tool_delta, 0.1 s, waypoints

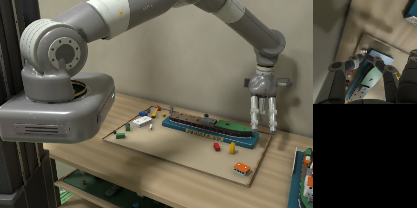R 385 488 1040, -1 100 0, -14 0 -99, 6, tips 0 -16 176, 30 123 158, 0 13 178, -30 125 157. Base. Camera 567, 0 39 92, 100 -1 0

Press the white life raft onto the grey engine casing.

R500499501500500501501t500499500i500502499m500501500r500500500 B500500500
